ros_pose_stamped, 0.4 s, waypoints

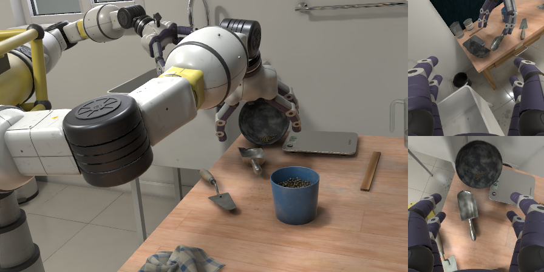R 804 20 127, 16 52 -84, 98 -16 9, 189, tips 30 -107 235, 29 107 234, -29 107 235, -29 -108 234. L 631 395 247, 66 -56 -49, -74 -55 -37, 202, tips 29 117 235, 29 -117 235, -29 -117 235, -29 117 234. Camera 654 -1218 583, -1 93 -36, 99 -3 -10
right_pose: {position: {x: 0.8040, y: 0.0201, z: 0.1273}, orientation: {x: -0.722, y: -0.631, z: -0.241, w: 0.150}}
right_gripper: {position: 0.1888}
right_thumb: {thumb_x: 0.0296, thumb_y: -0.1073, thumb_z: 0.2348}
right_index: {index_x: 0.0295, index_y: 0.1071, index_z: 0.2345}
right_middle: {middle_x: -0.0295, middle_y: 0.1074, middle_z: 0.2346}
right_ring: {ring_x: -0.0295, ring_y: -0.1077, ring_z: 0.2345}
left_pose: {position: {x: 0.6308, y: 0.3950, z: 0.2469}, orientation: {x: 0.725, y: -0.468, z: 0.501, w: 0.066}}
left_gripper: {position: 0.2017}
left_thumb: {thumb_x: 0.0295, thumb_y: 0.1169, thumb_z: 0.2345}
left_index: {index_x: 0.0295, index_y: -0.1169, index_z: 0.2345}
left_middle: {middle_x: -0.0295, middle_y: -0.1168, middle_z: 0.2345}
left_ring: {ring_x: -0.0295, ring_y: 0.1169, ring_z: 0.2345}

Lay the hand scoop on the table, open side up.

right_pose: {position: {x: 0.8288, y: 0.1142, z: 0.1127}, orientation: {x: -0.690, y: -0.521, z: -0.401, w: 0.301}}
right_gripper: {position: 0.1893}
right_thumb: {thumb_x: 0.0296, thumb_y: -0.1076, thumb_z: 0.2347}
right_index: {index_x: 0.0295, index_y: 0.1075, index_z: 0.2347}
right_middle: {middle_x: -0.0295, middle_y: 0.1086, middle_z: 0.2347}
right_ring: {ring_x: -0.0295, ring_y: -0.1082, ring_z: 0.2344}
left_pose: {position: {x: 0.6308, y: 0.3951, z: 0.2469}, orientation: {x: 0.725, y: -0.468, z: 0.501, w: 0.066}}
left_middle: {middle_x: -0.0295, middle_y: -0.1169, middle_z: 0.2345}
